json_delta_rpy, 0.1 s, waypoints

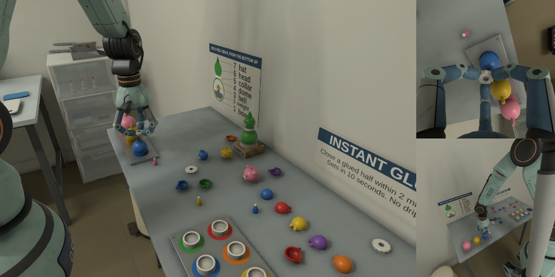R 279 234 876, 1 -1 -100, -59 81 -2, 21, tips 0 -18 131, 16 10 130, -16 8 131. Base. Camera 145 -501 1239, 38 79 -47, 89 -45 -4

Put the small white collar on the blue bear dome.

{"arm": {"position": {"x": -5.0, "y": 5.3, "z": -1.1}, "rotation": {"roll": 0.3, "pitch": 0.5, "yaw": -0.8}, "grip": 0.04, "thumb": {"thumb_x": 0.0, "thumb_y": 2.1, "thumb_z": -0.9}, "index": {"index_x": -4.2, "index_y": -1.8, "index_z": -2.5}, "middle": {"middle_x": 3.7, "middle_y": -2.3, "middle_z": -2.1}}, "base": {"forward": -0.3, "left": -0.1, "turn_left": 0.0}}
